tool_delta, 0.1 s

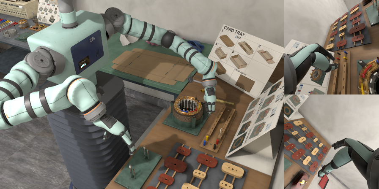R -113 600 541, 0 100 0, 85 0 -52, 81, tips 13 -10 103, 18 89 104, 3 90 105. L 245 831 921, -2 100 -7, -13 7 99, 6, tips 13 -26 104, 13 -53 106, 6 -37 62. Base. Camera 1765, -4 61 79, 100 7 0

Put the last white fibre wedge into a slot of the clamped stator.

R500500500500500500500t500500500 L483481512501496469501t500500500i500500500m500500499 B500500500
